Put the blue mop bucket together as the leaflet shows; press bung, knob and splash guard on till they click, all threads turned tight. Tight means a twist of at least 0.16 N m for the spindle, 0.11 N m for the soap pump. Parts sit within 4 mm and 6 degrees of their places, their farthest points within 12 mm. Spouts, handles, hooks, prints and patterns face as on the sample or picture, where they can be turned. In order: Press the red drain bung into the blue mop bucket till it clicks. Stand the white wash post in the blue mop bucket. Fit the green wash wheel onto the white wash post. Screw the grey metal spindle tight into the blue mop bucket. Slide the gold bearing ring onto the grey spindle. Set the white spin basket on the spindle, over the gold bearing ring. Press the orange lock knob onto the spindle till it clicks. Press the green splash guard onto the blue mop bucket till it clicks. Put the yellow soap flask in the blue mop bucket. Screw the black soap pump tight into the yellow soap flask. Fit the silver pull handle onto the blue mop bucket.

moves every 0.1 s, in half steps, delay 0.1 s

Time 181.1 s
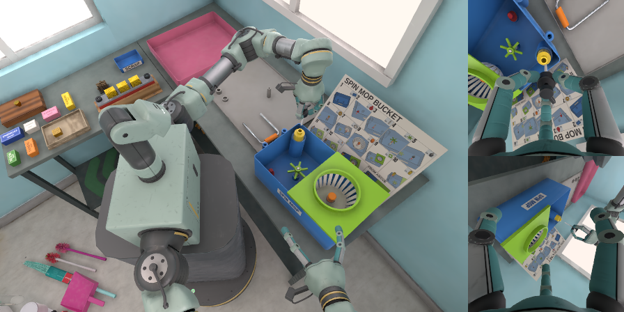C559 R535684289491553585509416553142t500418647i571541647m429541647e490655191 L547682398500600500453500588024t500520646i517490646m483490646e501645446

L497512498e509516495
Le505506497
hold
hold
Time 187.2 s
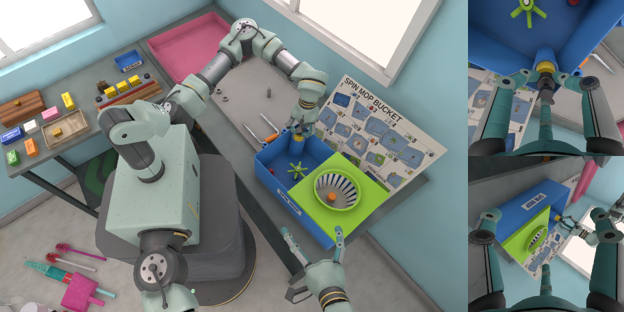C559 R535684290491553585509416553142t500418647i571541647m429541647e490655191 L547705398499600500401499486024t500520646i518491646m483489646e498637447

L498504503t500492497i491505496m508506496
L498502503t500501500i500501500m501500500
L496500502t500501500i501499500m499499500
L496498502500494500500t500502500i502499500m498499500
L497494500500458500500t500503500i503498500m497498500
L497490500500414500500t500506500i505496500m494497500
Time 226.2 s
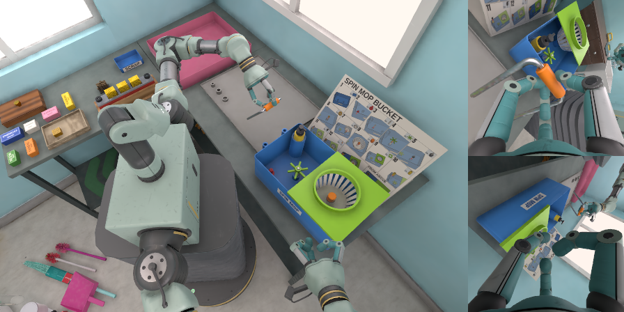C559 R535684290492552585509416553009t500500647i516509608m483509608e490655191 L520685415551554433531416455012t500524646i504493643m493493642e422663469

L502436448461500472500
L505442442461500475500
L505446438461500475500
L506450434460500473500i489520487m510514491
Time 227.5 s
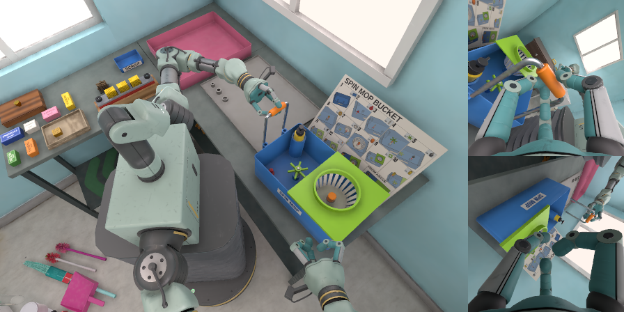C559 R535684290492552585509416553009t500500647i516509608m483509608e490655191 L523672396561504421503400497012t500524646i504493643m492493642e421672467

hold
L497496500
hold
hold
L496496499i491520489m508514492
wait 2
L500508500501502496500
L502518501501504493500
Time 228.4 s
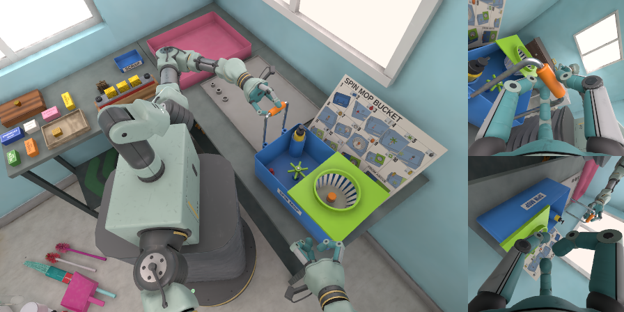C559 R535684290492552585509416553009t500500647i516509608m483509608e490655191 L523672396561504421503400497012t500524646i504493643m492493642e421672467

L503522502
L503520502501502496500i492521489m507514493
L500516500501500498500e509494502
L498514499
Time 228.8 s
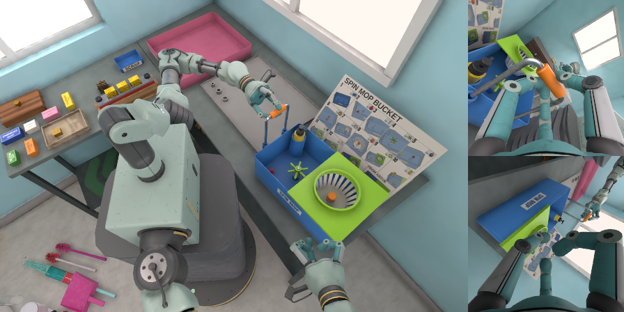C559 R535684290492552585509416553009t500500647i516509608m483509608e490655191 L524676396559503420499400496012t500524646i504493643m492493642e422674467

L497510498
hold
hold
hold
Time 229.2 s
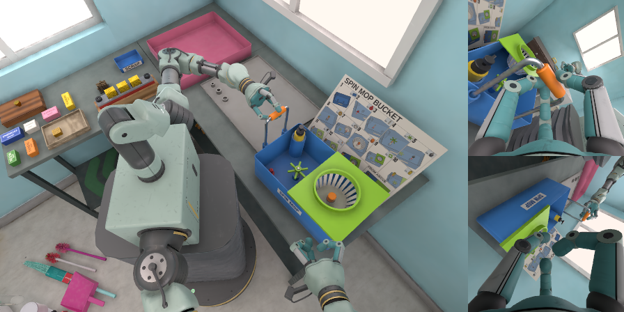C559 R535684290492552585509416553009t500500647i516509608m483509608e490655191 L524678396560503420499400496012t500524646i504493643m492493642e422673467

L497508500t500473485i493521489m506515493e507496501
L497522500e506492502
L497534500e508490503
L498536499e510492503
L498534499e510494503
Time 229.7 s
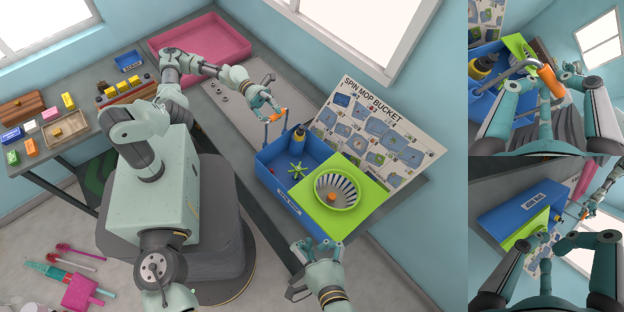C559 R535684290492552585509416553009t500500647i516509608m483509608e490655191 L524682396560503420499400496012t500524646i504493643m492494642e423672468

L498530499e510496503
L497524500e509498502
L497520500e509498502
Li493520490m505515494e506496502
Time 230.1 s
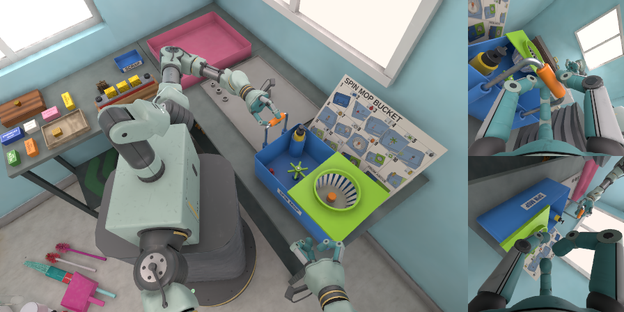C559 R535684290492552585509416553009t500500647i516509608m483509608e490655191 L524687396560503420499400496012t500524646i504493643m492494642e424672468

hold
L497498498
hold
hold
Lt500479490i493513493m506508496
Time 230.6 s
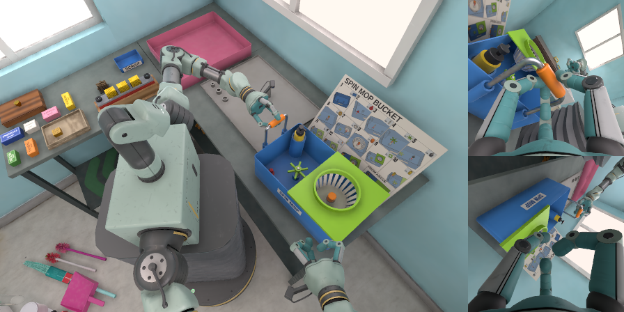C559 R535684290492552585509416553009t500500647i516509608m483509608e490655191 L524689396560503420499400496012t500525646i504493643m492494642e424672468

L497496500t500492497i498505498m501504499
Lt500501500i501500500m499500500
L496496502t500502500i502499500m498499500e503490502
L486494514t500503500i503499500m497499500e487488500
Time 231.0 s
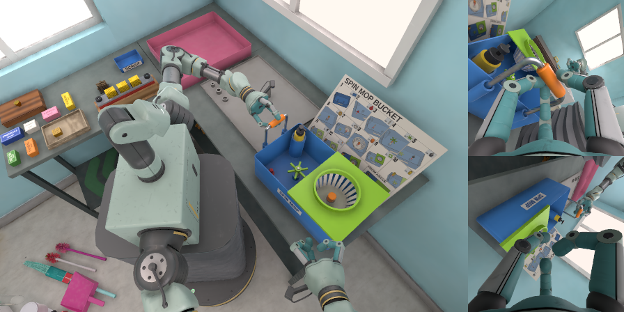C559 R535684290492552585509416553009t500500647i516509608m483509608e490655191 L524688396560503420499400496016t500527647i506492644m491492642e424671468

L474494530t500503500i504499500m496499500e467486497
L462486549t500511500i522491502m482492503e449490490
L457476555502500501500t500518500i531486502m475487504
L459452552509500507500t500517500i527487502m476487503e441480487
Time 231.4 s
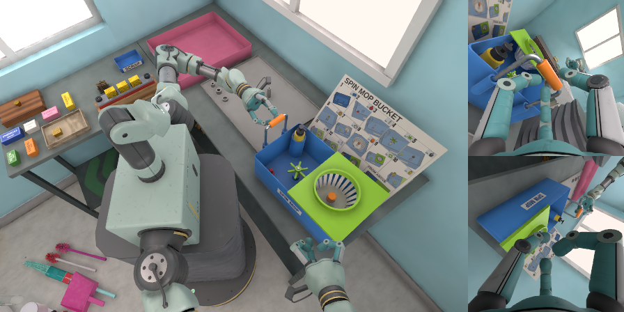C559 R535684290492552585509416553009t500500647i516509608m483509608e490655191 L518687403560503420500400496047t500539647i524485645m476486645e416669467

L464428543520500513500t500508500e450464489
L470408535528500519500t500501500i506497501e465450493
L475400529531500522500
L480406525531500525500i501500500
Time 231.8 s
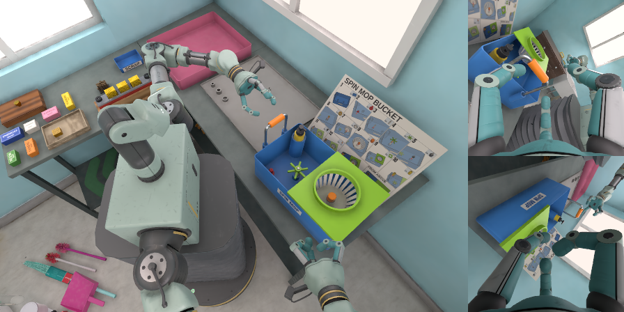C559 R535684290492552585509416553009t500500647i516509608m483509608e490655191 L513676410559517421508402484074t500546647i539477647m462478646e409665465

L484418520530500524500
L490444513524500519500
hold
L497488500m499500500
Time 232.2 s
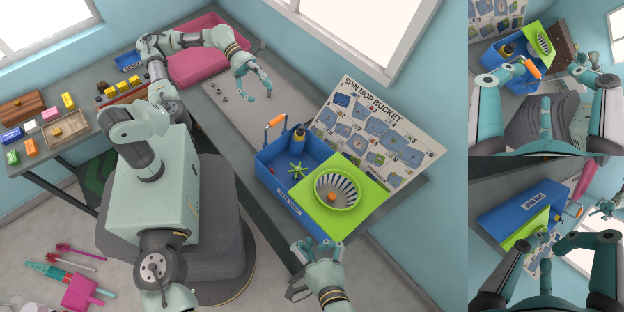C559 R535684290492552585509416553009t500500647i516509608m483509608e490655191 L511664413555538426521408468074t500546647i539477646m462477646e409656465

hold
hold
hold
hold
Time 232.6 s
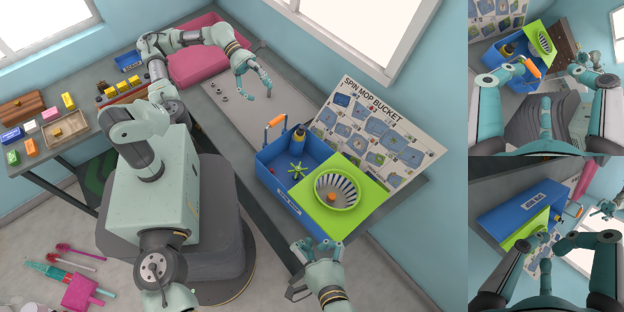C559 R535684290492552585509416553009t500500647i516509608m483509608e490655191 L511664413555539426521408467075t500546647i539477646m461477646e410655466

hold
hold
hold
hold
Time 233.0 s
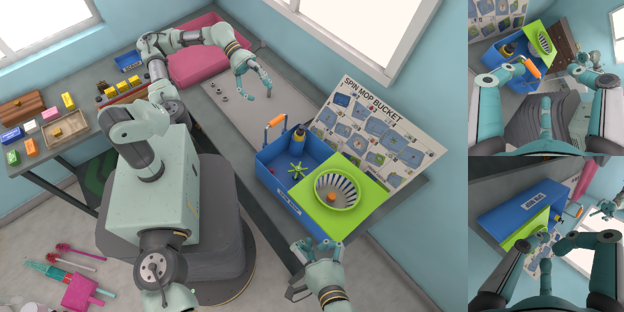C559 R535684290492552585509416553009t500500647i516509608m483509608e490655191 L511664413555539426521408467075t500546647i539477646m461477646e410655466

done
